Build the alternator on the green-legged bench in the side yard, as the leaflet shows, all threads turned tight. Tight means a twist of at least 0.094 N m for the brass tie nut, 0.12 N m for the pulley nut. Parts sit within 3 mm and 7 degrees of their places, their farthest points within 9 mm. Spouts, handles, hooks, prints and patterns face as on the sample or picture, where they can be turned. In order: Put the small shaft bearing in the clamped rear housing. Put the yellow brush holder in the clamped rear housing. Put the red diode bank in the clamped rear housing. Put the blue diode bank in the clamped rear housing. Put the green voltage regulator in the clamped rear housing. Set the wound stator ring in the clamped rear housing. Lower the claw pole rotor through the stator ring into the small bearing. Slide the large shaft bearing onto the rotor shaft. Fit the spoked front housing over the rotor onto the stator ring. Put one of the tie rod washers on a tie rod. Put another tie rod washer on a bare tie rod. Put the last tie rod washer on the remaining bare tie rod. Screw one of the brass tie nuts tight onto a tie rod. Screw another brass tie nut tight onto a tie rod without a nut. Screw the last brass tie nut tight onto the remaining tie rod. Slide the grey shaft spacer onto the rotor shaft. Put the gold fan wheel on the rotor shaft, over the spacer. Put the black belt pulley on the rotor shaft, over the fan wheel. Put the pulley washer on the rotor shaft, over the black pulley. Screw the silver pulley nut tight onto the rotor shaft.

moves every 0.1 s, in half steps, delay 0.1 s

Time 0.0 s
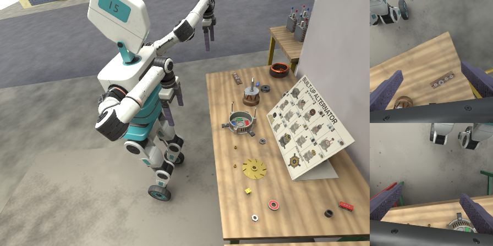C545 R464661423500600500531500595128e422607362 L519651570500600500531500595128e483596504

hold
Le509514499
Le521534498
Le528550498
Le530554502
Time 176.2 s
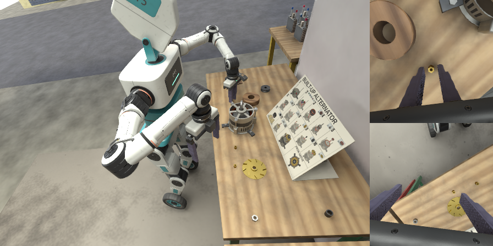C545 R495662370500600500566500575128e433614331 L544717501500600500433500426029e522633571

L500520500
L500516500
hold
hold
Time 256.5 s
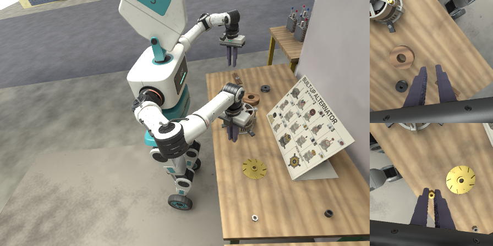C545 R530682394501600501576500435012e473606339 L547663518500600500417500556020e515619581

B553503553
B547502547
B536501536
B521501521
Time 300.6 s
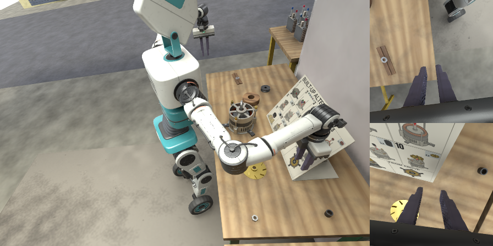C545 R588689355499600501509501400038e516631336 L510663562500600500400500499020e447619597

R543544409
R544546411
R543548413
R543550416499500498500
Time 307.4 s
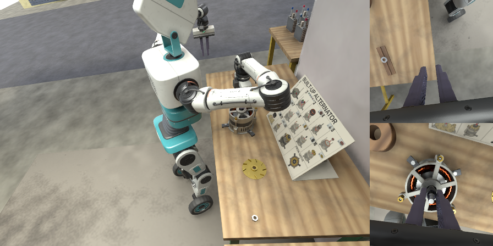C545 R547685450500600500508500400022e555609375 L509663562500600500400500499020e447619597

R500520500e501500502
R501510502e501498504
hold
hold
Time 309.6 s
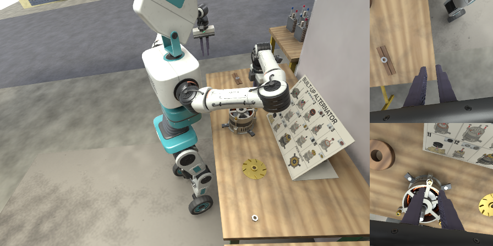C545 R566677447499600500508500400030e553609372 L510663562500600500400500499020e447619597

R556560443
R545568446
R533574449
R520568462
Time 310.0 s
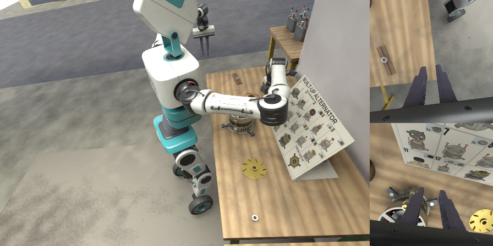C545 R578688436499600501509501400033e551617365 L509663562500600500400500499020e447619597

R510556479e496516491
R504536492e501502502
R502514499e500500500
hold
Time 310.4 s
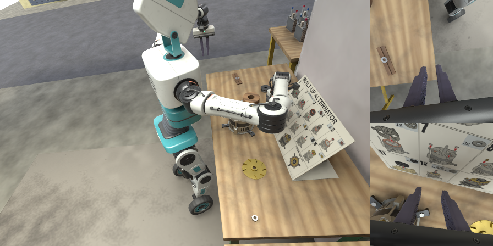C545 R582702429500600500509501400044e550620363 L510663562500600500400500499020e447619597

hold
hold
B496500495
B486500481
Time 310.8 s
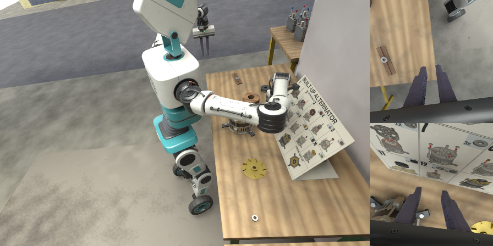C545 R582703429500600501509501400044e550621363 L509663562500600500400500499020e447619597

R498498497 B474501467
B471501463
L498498497 B478500473
L504502502 B492500487
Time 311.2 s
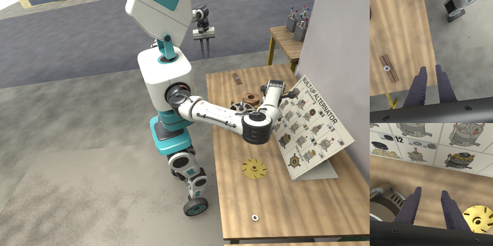C545 R570702415500600501500501400044e533621352 L509662554500600500400500508020e450619594

R506504506 L505504504 B500500486
R504502502 B502500471
L501498497 B501500454
R498500494 B500500442
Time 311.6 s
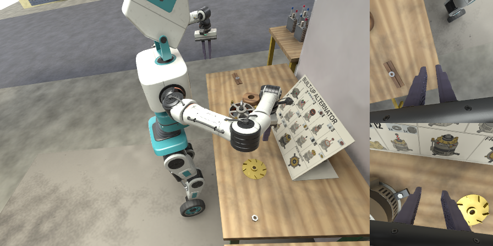C545 R566703410500600500496500400044e524621346 L512663551500600499401500512020e457619593

L502500499 B500500437
B500500438
B500500445
B500500458
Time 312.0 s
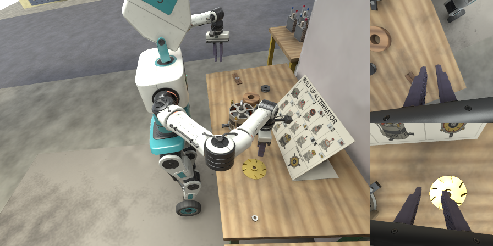C545 R555703385500600501476501403044e502621332 L530663534500600500405500532020e482619588

B500500474
hold
R501500504 L498500504
hold
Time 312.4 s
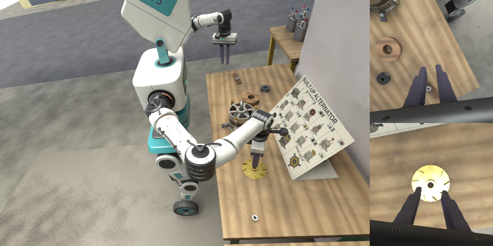C545 R548703375500600501467501406044e491621328 L536663526499600500409499540020e494619583

L500500500
hold
hold
hold
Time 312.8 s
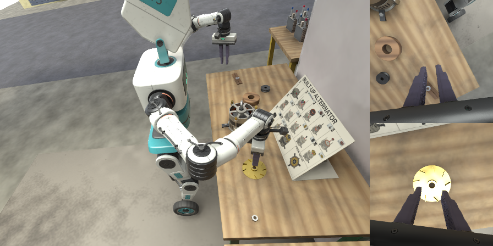C545 R548703376500600500467501405044e492621328 L536663527500600500408500540020e493619584

R500526500
R499552498
R501566497
R500566500500500500500
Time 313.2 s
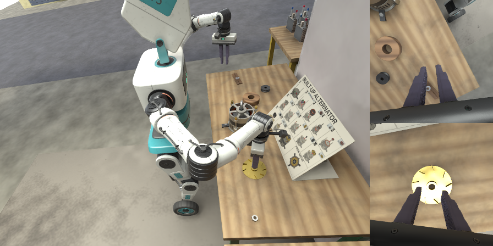C545 R548707376500600500467500405044e493623328 L536663527500600500408500540020e493619584

R500552500
R500534500
R500516500
hold
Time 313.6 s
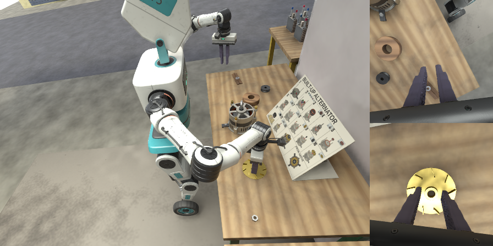C545 R548720376500600500467500405044e495627329 L536663527500600500408500540020e493619584

hold
R500498500500500500460
R500500500500500500460
R500500500500500500460
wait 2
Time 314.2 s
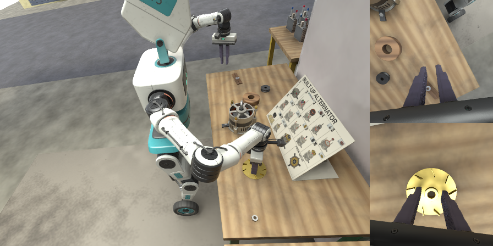C545 R548720376500600500467500405038e495627329 L536663527500600500408500540020e493619584

R500500500500500500471
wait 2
R498476501
R497450507
R493430522e498472501
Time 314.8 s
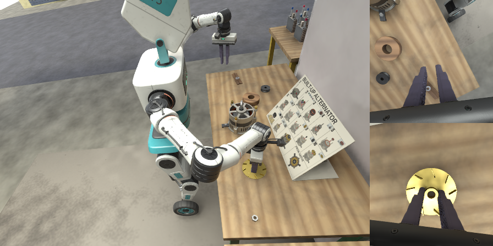C545 R548719376500600500467500405029e494627329 L536663527500600500408500540020e493619584

R486420541e503466505
R480420557e513468513
R477426566e518468517
R479430572e531468528
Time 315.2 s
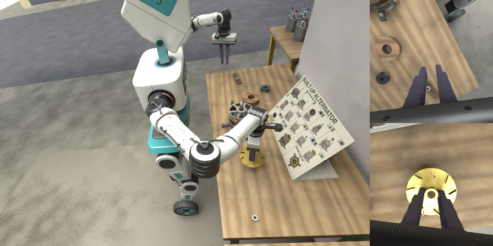C545 R545702384500600500467500405029e495620330 L536663527500600500408500540020e493619584

R482432577e538466535
R486436579e539462541
R490438582
R493442587
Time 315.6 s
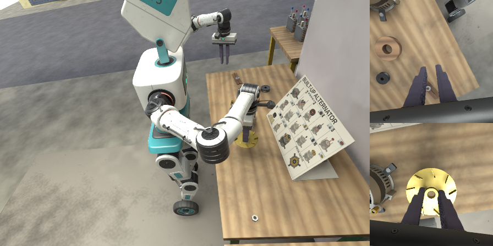C545 R541687401500600500467500405029e502612337 L536663527500600500408500540020e493619584

R497444589
R502448590
R506452592
R512456593
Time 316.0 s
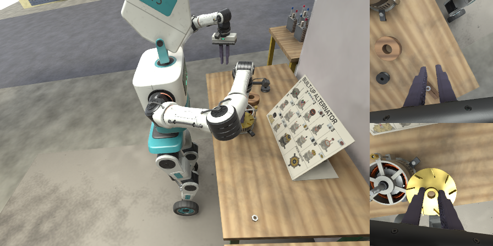C545 R540675420500600500467500405029e512604351 L536663527500600500408500540020e493619584

R517464594e533470586
R523480595
R526496589
R518518560
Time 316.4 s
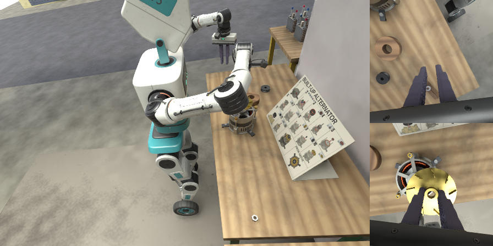C545 R544667441500600500467500406029e520599370 L536663527500600500408500540020e493619584

R512532528
R506524508
hold
hold
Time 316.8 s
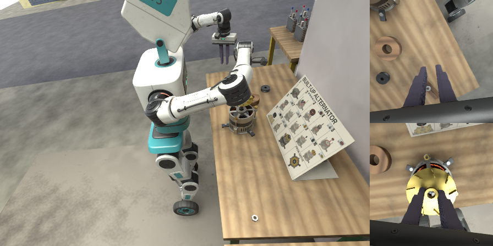C545 R546672450500600500467500405029e523601378 L536663527500600500408500540020e493619584

hold
R501504497
R501510497
R500512500498500501500
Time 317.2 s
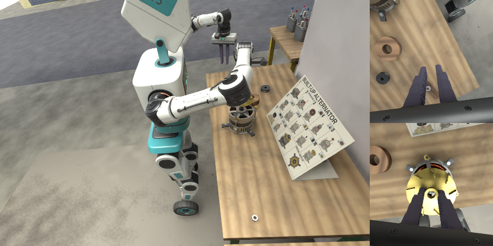C545 R546672450500600500467500405029e524601378 L536663527500600500408500540020e493619584

R500514500
R500524500
R500534500
R500544500
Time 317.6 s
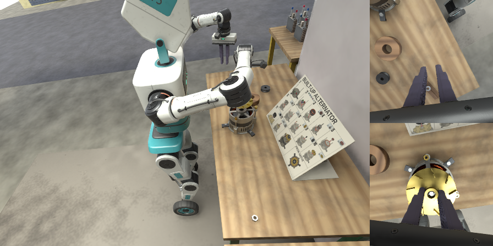C545 R547675450499600500467499405029e524603379 L536663527500600500408500540020e493619584

R500548500
R499538498
R500524500
R500510500
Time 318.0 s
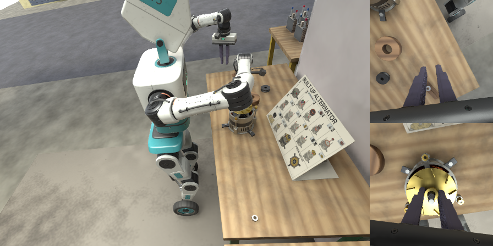C545 R546686450499600500467499405029e526607379 L536663527500600500408500540020e493619584

hold
hold
R500504500500500500510
R500504500500500500508
hold
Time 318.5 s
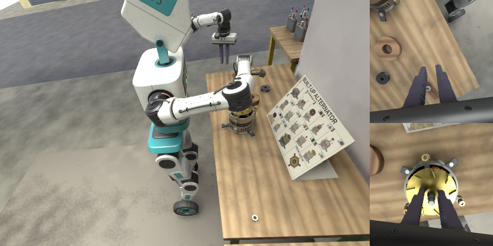C545 R546687450500600500467500405029e526608379 L536663527500600500408500540020e493619584

hold
R500496500 L503502501500500500540
R500472500 L519518499500500500540
R502444499 L541536497500500500540
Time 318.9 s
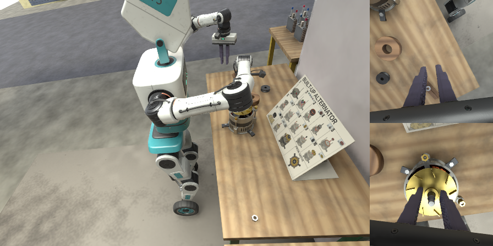C545 R546687450500600500467500405037e526608379 L536663527500600500408500540020e493619584

R499428496 L564550495500500500540
R497422488 L580556494500500500535
R492428462 L588558494
R483442432 L589558493
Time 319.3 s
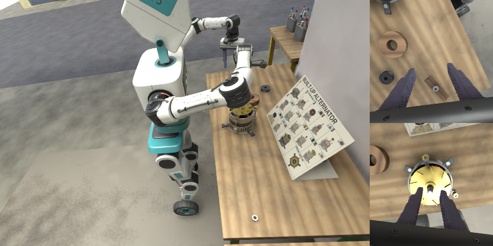C545 R546673448500600500467500405037e523601377 L549673526499600500408499540074e500622580

R479460411 L591558492
R477472400e454490413 L592556494e548510461
R476484396 L592558494
R476490396 L592556494
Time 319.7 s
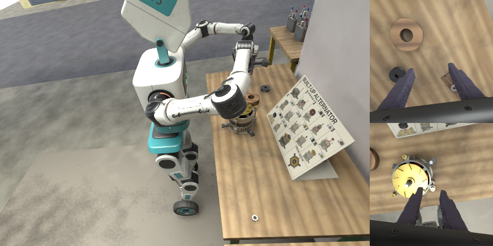C545 R542663430500600500467500405037e515598360 L569686525498600500408498540074e511625571

R476496396 L590558495
R478498395 L589560493
R476500396 L587564493
R476502396 L580564494
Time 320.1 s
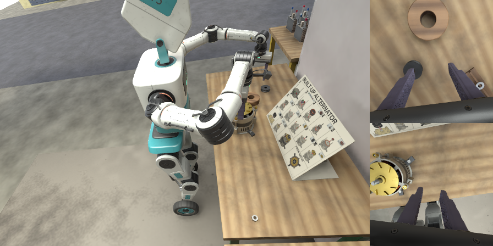C545 R537661410500600500467501405037e502602341 L586697524498600500408498540074e523630558

R477504397 L558556497
R478506402e429530451 L535542498
R481504421e439522464 L516522499
R485500445
